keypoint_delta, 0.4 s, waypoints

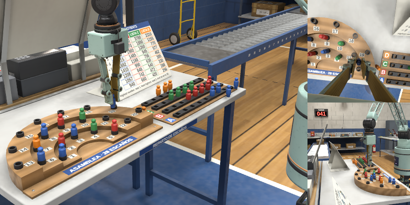R -150 525 1309, 2 100 1, 64 -2 76, 20. Base. Camera 1487, 0 39 92, 100 0 0

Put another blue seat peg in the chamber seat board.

R478523488501500506488501491 B500500500
